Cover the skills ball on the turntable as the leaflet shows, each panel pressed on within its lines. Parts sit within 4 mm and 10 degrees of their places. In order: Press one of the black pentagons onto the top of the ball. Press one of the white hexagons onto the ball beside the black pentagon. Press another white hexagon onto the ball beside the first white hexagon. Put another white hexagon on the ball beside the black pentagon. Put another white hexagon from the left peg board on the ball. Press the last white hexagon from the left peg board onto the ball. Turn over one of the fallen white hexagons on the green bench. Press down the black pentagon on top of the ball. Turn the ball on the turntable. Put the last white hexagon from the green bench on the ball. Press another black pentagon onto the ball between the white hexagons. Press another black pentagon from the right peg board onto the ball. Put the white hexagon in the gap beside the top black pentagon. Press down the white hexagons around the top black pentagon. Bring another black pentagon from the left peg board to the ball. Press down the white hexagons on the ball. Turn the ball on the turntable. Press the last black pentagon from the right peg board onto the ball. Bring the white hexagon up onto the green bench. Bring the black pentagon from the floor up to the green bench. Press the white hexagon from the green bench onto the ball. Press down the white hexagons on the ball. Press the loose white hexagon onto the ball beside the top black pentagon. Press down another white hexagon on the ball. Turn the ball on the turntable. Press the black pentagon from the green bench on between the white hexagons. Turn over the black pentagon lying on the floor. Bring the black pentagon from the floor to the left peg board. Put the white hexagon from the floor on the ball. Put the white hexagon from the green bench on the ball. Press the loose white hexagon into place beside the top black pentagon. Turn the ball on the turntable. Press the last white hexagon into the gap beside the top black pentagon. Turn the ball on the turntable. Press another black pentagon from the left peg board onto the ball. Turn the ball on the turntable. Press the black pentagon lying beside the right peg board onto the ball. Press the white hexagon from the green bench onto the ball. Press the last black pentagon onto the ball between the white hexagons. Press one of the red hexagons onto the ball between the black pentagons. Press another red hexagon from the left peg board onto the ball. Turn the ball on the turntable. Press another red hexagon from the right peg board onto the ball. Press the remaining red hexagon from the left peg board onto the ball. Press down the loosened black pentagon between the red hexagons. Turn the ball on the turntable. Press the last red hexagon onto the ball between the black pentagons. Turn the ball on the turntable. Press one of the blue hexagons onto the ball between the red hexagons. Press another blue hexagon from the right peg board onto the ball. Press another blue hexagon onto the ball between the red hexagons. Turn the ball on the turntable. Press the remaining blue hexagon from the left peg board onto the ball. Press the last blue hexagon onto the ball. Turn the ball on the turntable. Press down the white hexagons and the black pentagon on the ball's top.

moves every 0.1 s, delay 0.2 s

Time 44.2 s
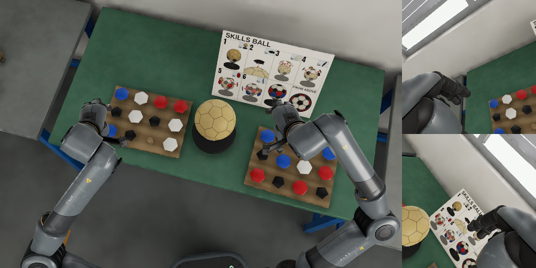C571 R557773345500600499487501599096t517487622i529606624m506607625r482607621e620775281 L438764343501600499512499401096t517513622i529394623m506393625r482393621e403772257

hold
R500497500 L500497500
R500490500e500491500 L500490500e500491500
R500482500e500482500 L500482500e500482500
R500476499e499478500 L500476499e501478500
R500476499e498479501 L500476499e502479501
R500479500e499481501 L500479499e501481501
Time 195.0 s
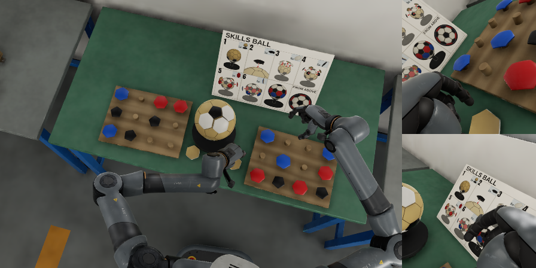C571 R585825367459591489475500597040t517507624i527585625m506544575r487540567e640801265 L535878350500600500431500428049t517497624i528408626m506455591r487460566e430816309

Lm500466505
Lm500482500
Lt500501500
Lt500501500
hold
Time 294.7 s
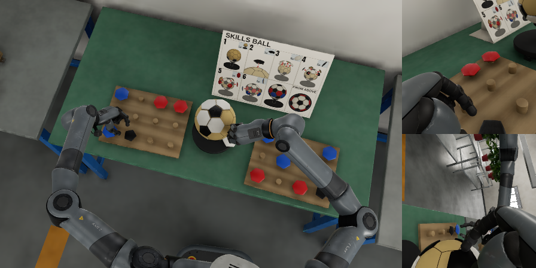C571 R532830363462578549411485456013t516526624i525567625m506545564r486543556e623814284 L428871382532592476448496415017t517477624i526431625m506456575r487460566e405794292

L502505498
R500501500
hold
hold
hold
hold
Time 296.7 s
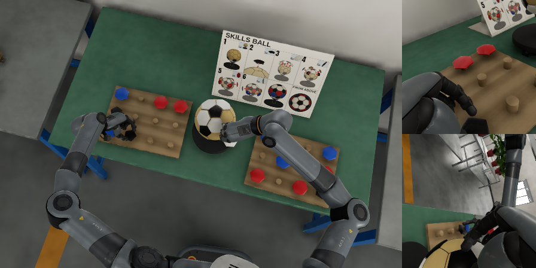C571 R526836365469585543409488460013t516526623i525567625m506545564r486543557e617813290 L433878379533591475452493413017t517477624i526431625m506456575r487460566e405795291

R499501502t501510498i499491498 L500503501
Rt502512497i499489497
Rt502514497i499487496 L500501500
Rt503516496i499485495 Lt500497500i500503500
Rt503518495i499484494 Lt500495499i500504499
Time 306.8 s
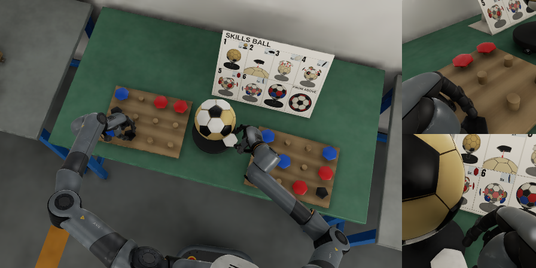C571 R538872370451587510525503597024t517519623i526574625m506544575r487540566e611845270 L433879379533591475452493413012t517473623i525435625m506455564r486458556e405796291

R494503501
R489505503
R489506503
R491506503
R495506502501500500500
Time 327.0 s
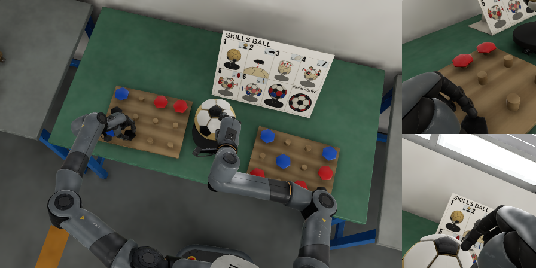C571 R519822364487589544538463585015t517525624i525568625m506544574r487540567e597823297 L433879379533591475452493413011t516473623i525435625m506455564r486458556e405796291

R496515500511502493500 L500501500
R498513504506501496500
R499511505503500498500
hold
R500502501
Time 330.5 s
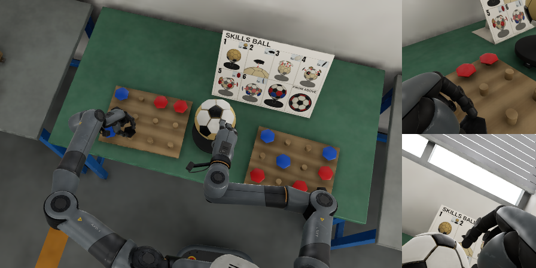C571 R521825362498580560537445575024t517519624i526575625m506544574r487540567e598823296 L435870380538588473456491411011t514472623i525435625m506455564r486458556e404792290

R524495497496503505500t500497500 L510485502493491492500
R525496498496503504500 L512485502492491492500
R525497498496503504500 L514485502492492492500
R525498499497503504500 L515486502492492493500
R525500499497503504500e517501488 L516486502492491493500
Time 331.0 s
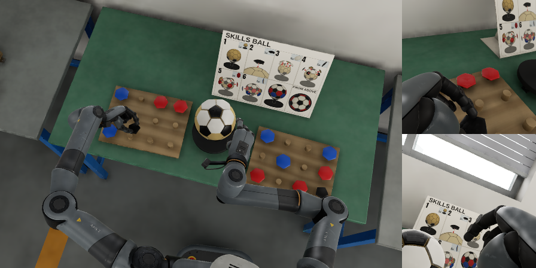C571 R533822359494584554546455576041t517507624i527585625m506544574r487540567e606825292 L440861380554578468468483407011t514472623i525435625m506455564r486458556e404790290

R526501500496502504500 L517487502492491492500
R525500501497502504500 L518487502493491492500e501492502
R525501501497503503500 L519487502493492492500e501493501
R525502501497503503500 L519488503492492492500
R525503502497502504500 L521490502492491493500
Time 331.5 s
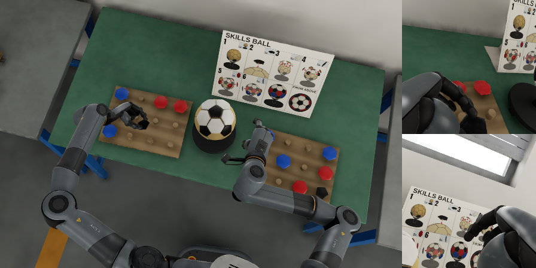C571 R547822359489587549553464576041t517507624i527585625m506544574r487540567e616826284 L450853381570564467480473406011t514472623i525435625m506455564r486458556e404787290

R525504502497502504500 L521490502493491493500
R525504502497502503500 L521490502493492492500
R525504502497503503500e512499486 L522491502492492492500
R524505503497503504500e512498486 L522492502492491492500
R524506503497503504500 L522493502492491492500
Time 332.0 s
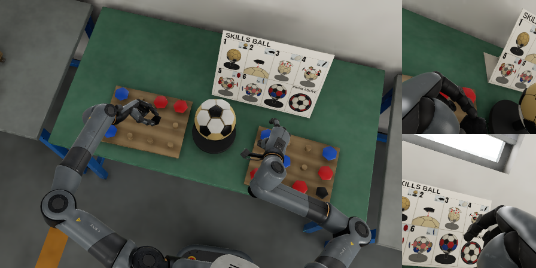C571 R560824360485589544559472576041t517507624i527585625m506544574r487540567e623828276 L461847383583548471490461409011t514472623i525435625m506455564r486458556e404786290

R524507503496502504500 L522492502492491493500e500501501
R524508504496502504500 L522493501493492493500
R523509505497503504500 L521495501493492492500
R522510505496503505500 L521496502492491492500
R521512506496503505500 L520496502492491493500e500503500
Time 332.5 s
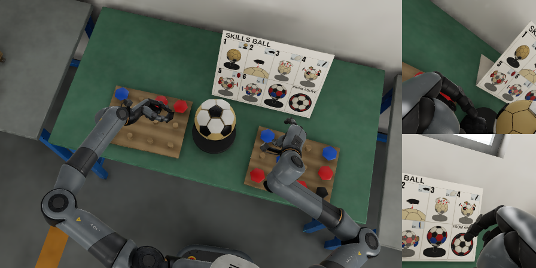C571 R573827361480590539564482575041t517507624i527585625m506544574r487540567e628827268 L474842384592532479498448415011t514472623i525435625m506455564r486458556e405785291

R520513506496504505500 L519496501493492493500
R516514506495504505500 L517498500494493494500
R511514506496503505500 L515498500495494495500
R506513505497502504500 L513499500496495496500
R502512504498501502500 L512499500497497497500
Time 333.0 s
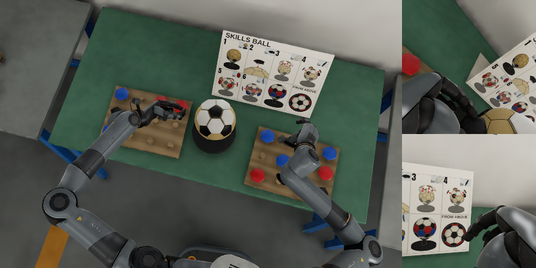C571 R584834364474591533570495571041t517507624i527585625m506544574r487540567e630829264 L485840385598517490503436423011t514472623i525435625m506455564r486458556e405786292

R500508503499501501500 L510499501498498498500
R500505502 L507500500
R499502501 L503500500
hold
hold
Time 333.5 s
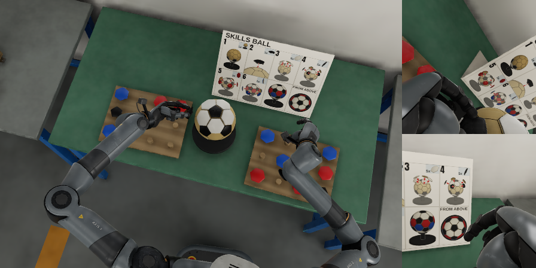C571 R586840367470591530572500570041t517507624i527585625m506544574r487540567e629831264 L491839386599512495504432427011t514472623i525435625m506455564r486458556e406786293

hold
hold
hold
L501499499
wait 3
L503499502498499497500t504487497i499512496
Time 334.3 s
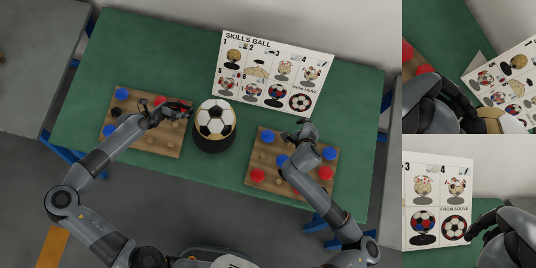C571 R585840367470591530572500570041t517507624i527585625m506544574r487540567e629831264 L491839385599512495504432427011t514472623i525435625m506455564r486458556e406785293

L507498504496498495500t503490498i499510497
L509499504496497495500t503492498i499508498
L509498504497497495500t503494498i500506498e502507504
L509498503497498496500t503495499i500505499e501511503
Re502497500 L507499503497498497500t502496499i500504499r500500501
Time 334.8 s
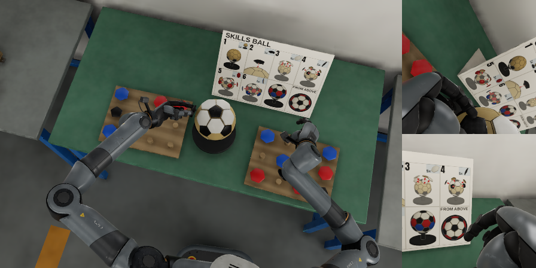C571 R585840367470591530572500570041t517507624i527585625m506544574r487540567e629831264 L494838387600505498502428431011t515472623i525435625m506455564r486458556e407787295

L506501501t502493499i500507498m500500501
L505501499500499499500t501491498i499509497
L503502498m500501500e499505500
L502501499m500500499r500500499
hold
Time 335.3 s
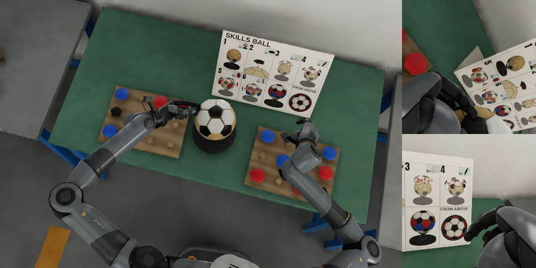C571 R585840367470591530572500570041t517507624i527585625m506544574r487540567e629830264 L498838388600501500501426433011t516473623i525435625m506455564r486457557e408789296

L501499500
hold
hold
hold
hold
L501501499
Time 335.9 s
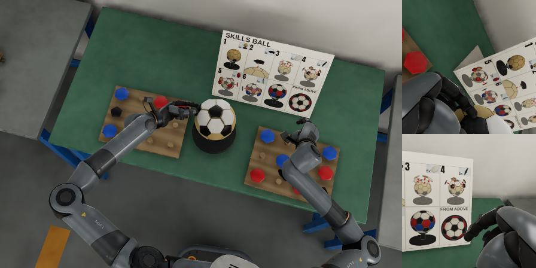C571 R585840367470591530572500570041t517507624i527585625m506544574r487540567e629831264 L498838388600501500501426433011t515473623i525435625m506455563r486458556e408790296

hold
L500500500
hold
hold
hold
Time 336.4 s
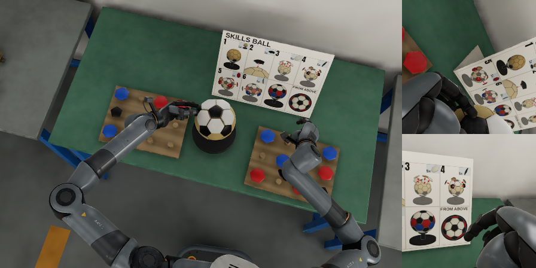C571 R585840367470591530572500570041t517507624i527585625m506544574r487540567e629831264 L498838388600501500501426433011t515473623i525435625m506455563r486458556e408790296

L501500499
hold
L500500500
Lt502490497i499510497
hold
hold
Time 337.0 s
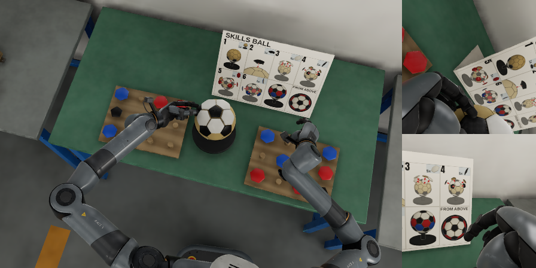C571 R585840367470591530572500570041t517507624i527585625m506544574r487540567e629831264 L498838387600501500501426433011t515473623i525435624m506455563r486458556e408790296

Lt502489498
L501500500t502488497i499511496
hold
Lt503488497i499511497
hold
Lt503487496i499512496
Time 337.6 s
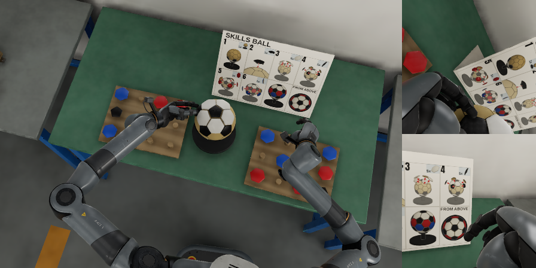C571 R585840367470591530572500570041t517507624i527585625m506544574r487540567e629831264 L498838388600501500501426433011t515473623i525435624m506455563r486458556e408791296

Lt503487497i499512496
L501501499t502491498i499509497m500501503r500500502
L502501499t502498500i500502500m500502507r500502506
Lt502502500i500497500m500501507r500501507
L503502499t502503501m500500506
L504502499t501503501i500496501m500499506r500501505
Lt501503501i501496501
Lt500503500i500496501
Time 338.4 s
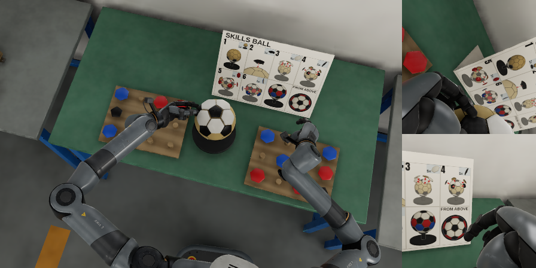C571 R585840367470591530572500570041t517507624i527585625m506544574r487540567e629831264 L498839388600501501501426433012t517474623i525434624m506456571r487459563e408791296

Lt500503500r500500501
hold
Lt499503500
hold
L505500498t499504501i500501500
L506501498
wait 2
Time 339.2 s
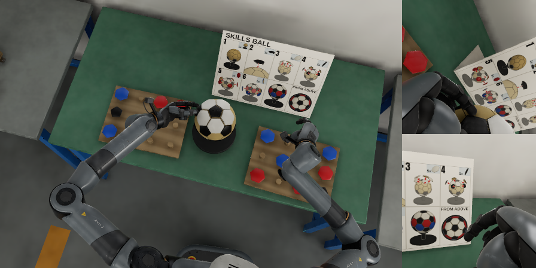C571 R585840367470591530572500570041t517507624i527585625m506544574r487540567e629831264 L499839388600501501501426433015t518475623i526430625m506456575r487460567e408791296

L504498499500502502500t498503501i500501500
L503497499500504505500i500501499
L502496501500507509500t498503500i500502499
L502496501500509513500
L502496502501510515500
